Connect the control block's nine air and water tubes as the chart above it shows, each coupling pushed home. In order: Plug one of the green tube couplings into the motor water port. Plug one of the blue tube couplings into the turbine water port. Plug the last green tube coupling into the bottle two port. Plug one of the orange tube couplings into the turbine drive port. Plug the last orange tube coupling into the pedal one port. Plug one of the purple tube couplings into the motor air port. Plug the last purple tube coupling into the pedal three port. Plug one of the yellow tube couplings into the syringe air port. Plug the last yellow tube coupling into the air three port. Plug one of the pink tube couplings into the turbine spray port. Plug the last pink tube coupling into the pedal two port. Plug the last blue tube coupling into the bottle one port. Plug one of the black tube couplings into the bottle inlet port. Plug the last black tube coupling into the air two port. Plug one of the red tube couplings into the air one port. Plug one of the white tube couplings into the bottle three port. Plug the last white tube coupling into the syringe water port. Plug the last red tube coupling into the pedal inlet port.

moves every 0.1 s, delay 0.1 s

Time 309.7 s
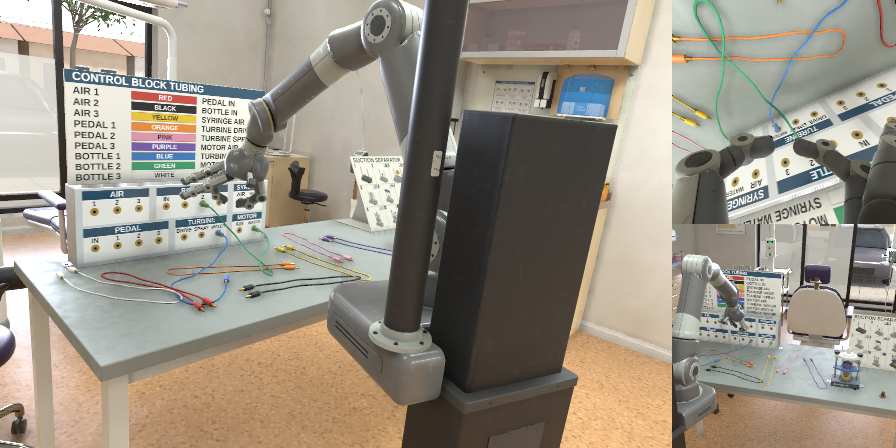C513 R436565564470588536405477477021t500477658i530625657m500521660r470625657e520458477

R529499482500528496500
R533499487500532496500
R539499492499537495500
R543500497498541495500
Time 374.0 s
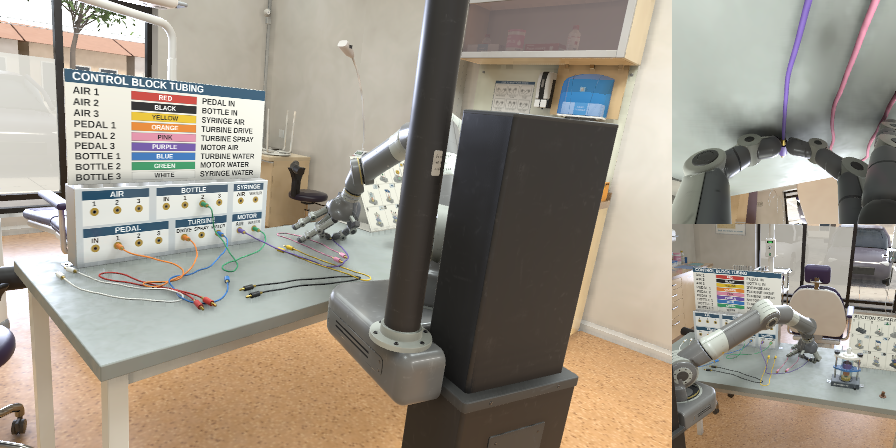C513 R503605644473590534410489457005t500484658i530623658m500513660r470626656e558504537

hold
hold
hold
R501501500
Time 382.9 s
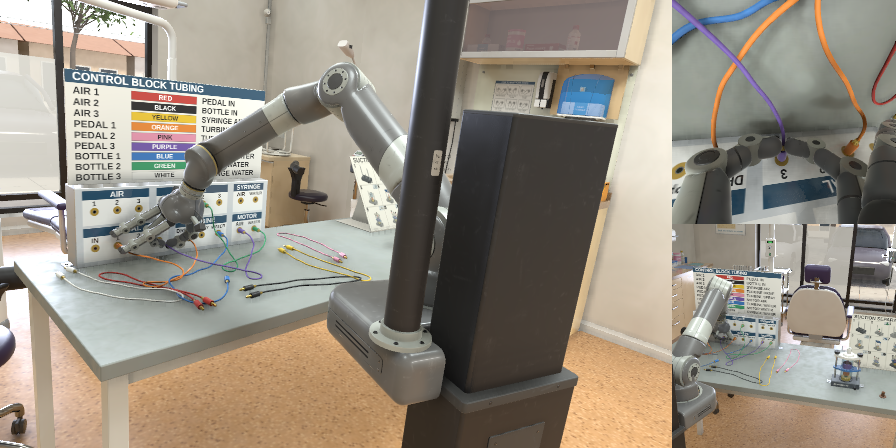C513 R392597557458589518432483428001t500486657i530617664m500510660r470620661e502489512

Rt500516490i500493505r500492506
Ri500495504m500476483r500492506
Ri500495503r500492506
Ri500494504r500492505
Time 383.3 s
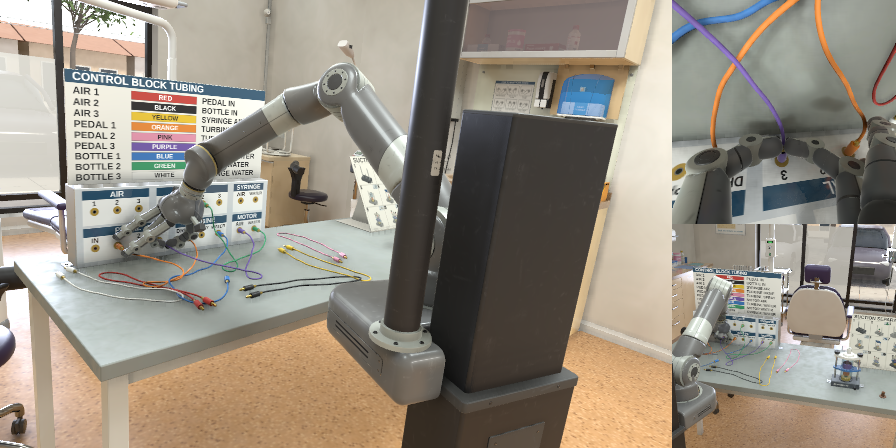C513 R392597557458589518432482428000t500486657i530610669m500510660r470611668e502489512

hold
Rt500516490i500494503m500475483r500497502
Rr500495503
R500498501
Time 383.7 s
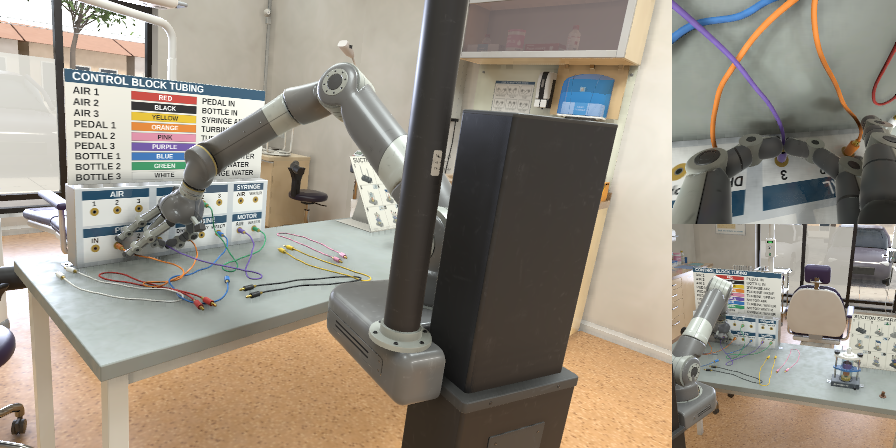C513 R392597557458589518432482428000t500486658i530604672m500510660r470605672e502489512

Ri500494503r500497502
Ri500493503r500498501
hold
Ri500494503r500499500
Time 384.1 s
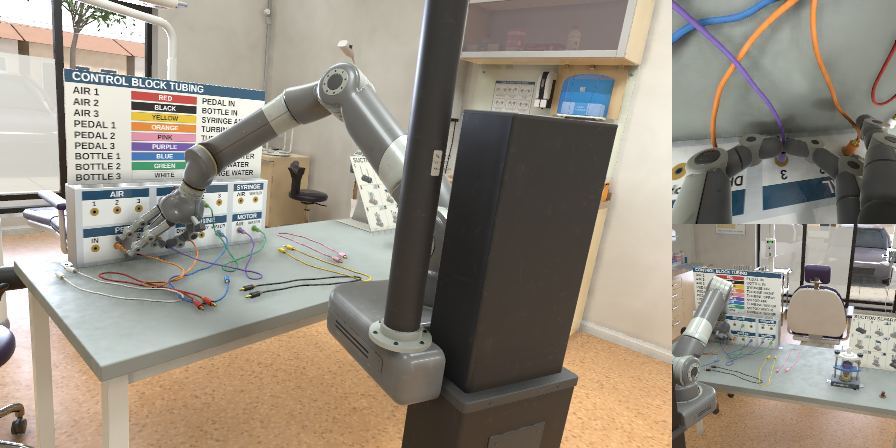C513 R392597557458589518432482428000t500486658i530599674m500509660r470603673e502489512

Ri500512493r500511493
Ri500515491r500515490
Ri500515491r500514490
Ri500514490r500514489
Ri500512491
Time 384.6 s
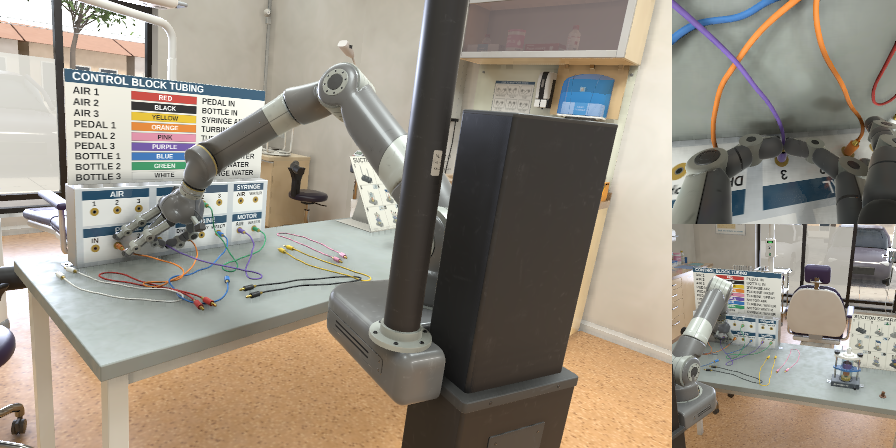C513 R392597557458589518432482428000t500486658i530613666m500510660r470617664e502489512

Ri500511492r500505496
Ri500507494r500502498
Ri500504497r500501499
hold
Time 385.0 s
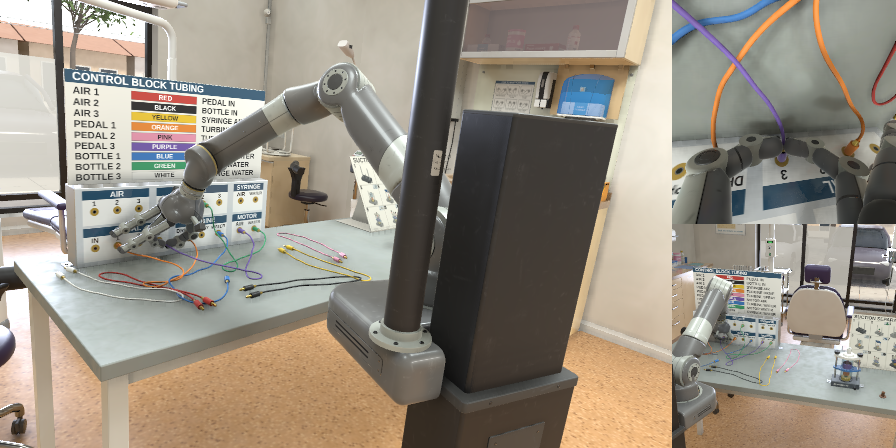C513 R392597557458589518432482428000t500486658i530624657m500510660r470624658e502489512

hold
R499498501
R498498503
R497498505
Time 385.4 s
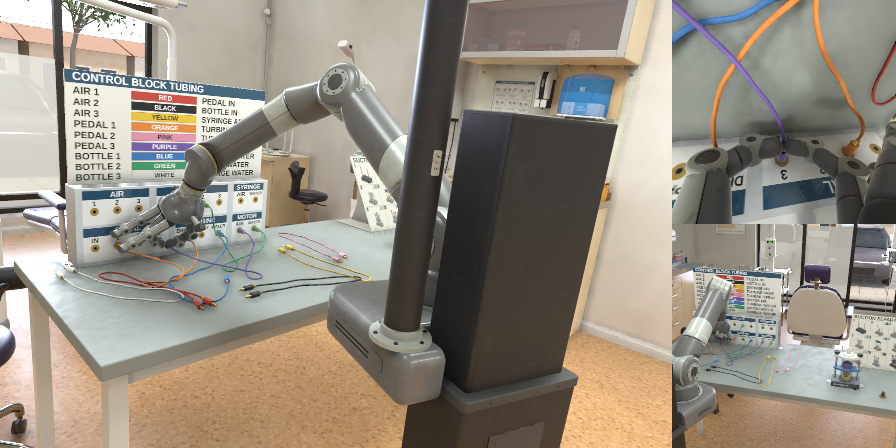C513 R392597557458589518432482429000t500486658i530626656m500510660r470623659e502489512

R495498507
R494498509
R493497510
R493497510
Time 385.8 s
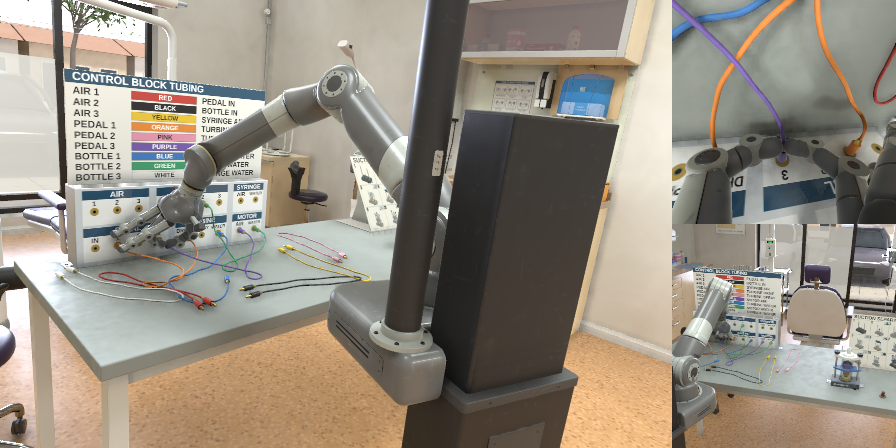C513 R391597558458589518432482429000t500487657i530626656m500510660r470623659e501490513

R494498508
hold
hold
R496498506
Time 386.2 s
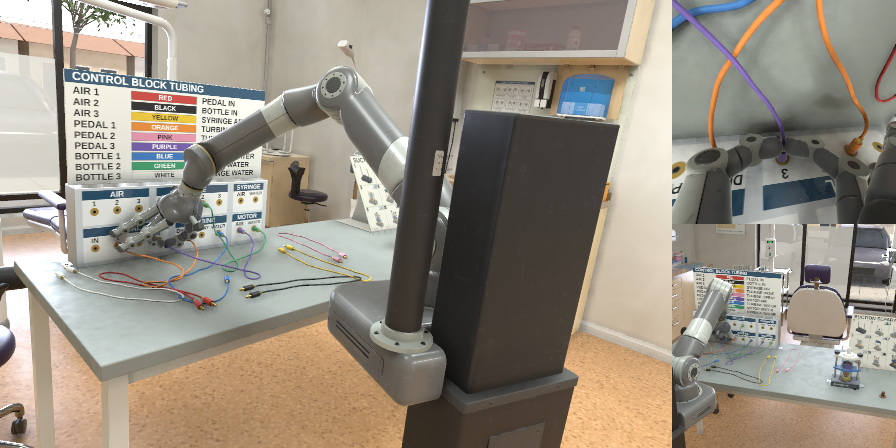C513 R391597558458589518432482429000t500487657i530626656m500510660r470623659e501491513

R497498504
R498499502
R499499501
R500499501
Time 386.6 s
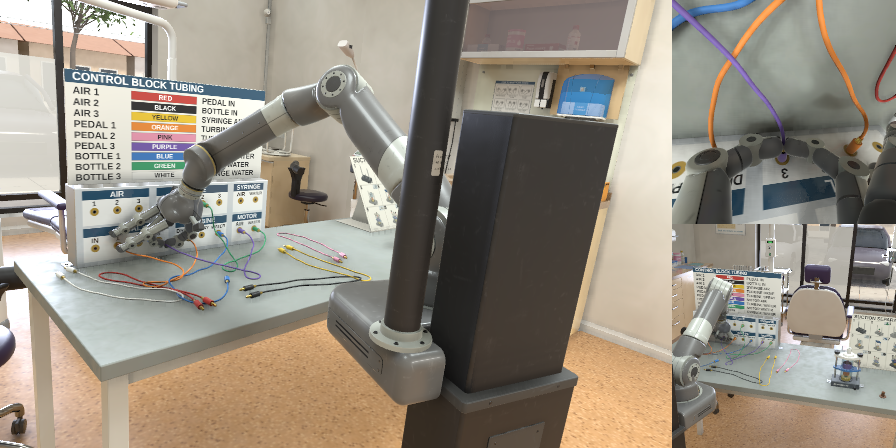C513 R391597558458589518432482429000t500487657i530626656m500510660r470623659e501490512

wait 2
Rt500492501i500499501m500510500
Rt500490501m500512500
Rt500489501m500513500
Rt500494501i500499501m500508501
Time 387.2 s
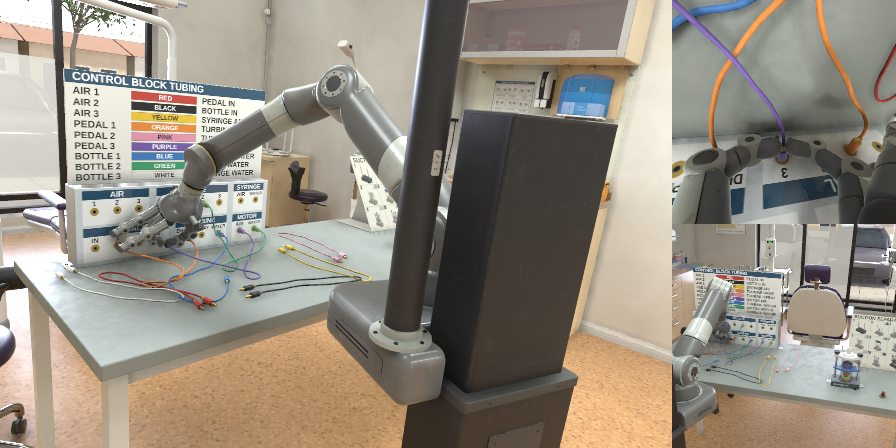C513 R391596558457589518432483428013t500481658i530626656m500517659r470623659e501490512

Rt500499500m500500501
Rt500502500
R501498499m500497500r500503497
R502495499
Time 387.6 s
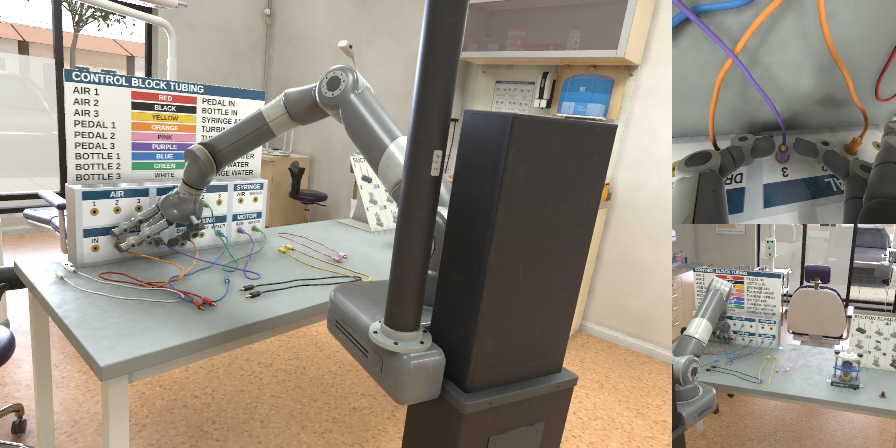C513 R391596558457589518433483428019t500478658i530625657m500520660r470623658e502489512

R507491495
R514487488
R521481481
R528476474
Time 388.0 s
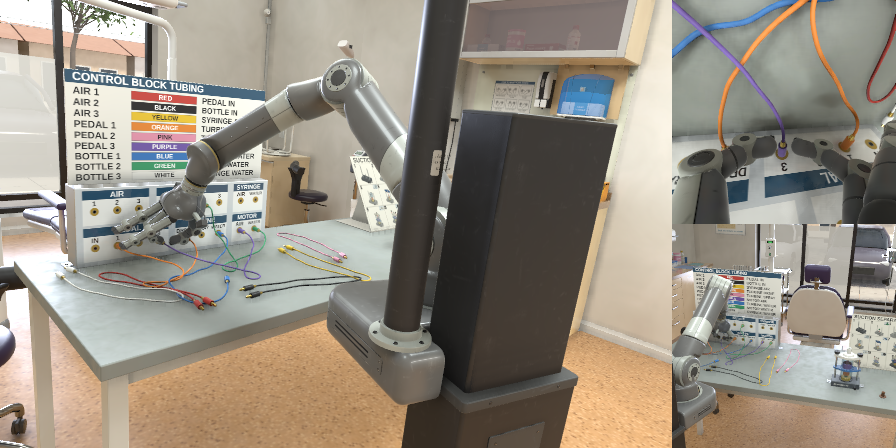C513 R395592555457588519432482428017t500479658i530625657m500519660r470623658e507482509

R533475477
R537477489500501499500
R540484507
R543493525499502498500
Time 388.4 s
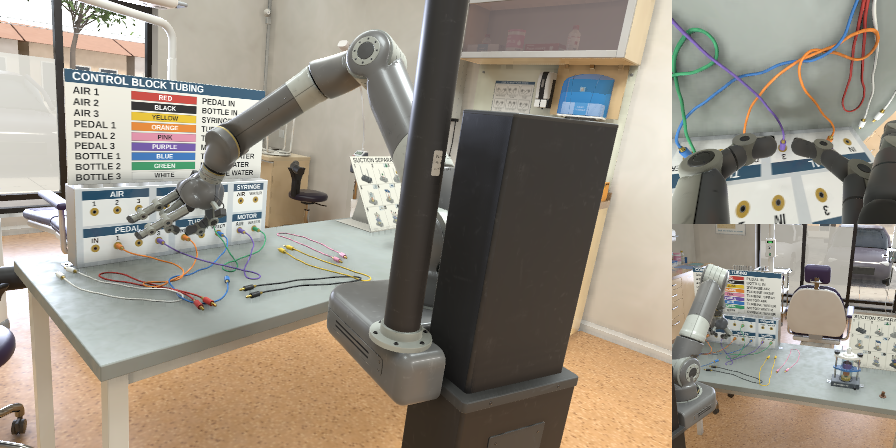C513 R410581548457588520432483429017t500479658i530625657m500519660r470623658e520470501

R545498537499503498500
R545500540500503499500
R546500541500503499500
R546500540500503499500
